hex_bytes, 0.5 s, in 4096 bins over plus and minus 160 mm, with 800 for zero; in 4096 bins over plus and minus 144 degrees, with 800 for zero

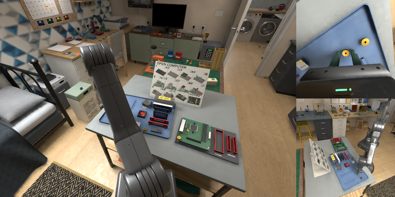R -221 719 658, 0 100 0, -74 0 67, 34. Base. Camera 744, 0 65 76, 100 0 0

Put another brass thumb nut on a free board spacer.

800800800800800800FEE800800800
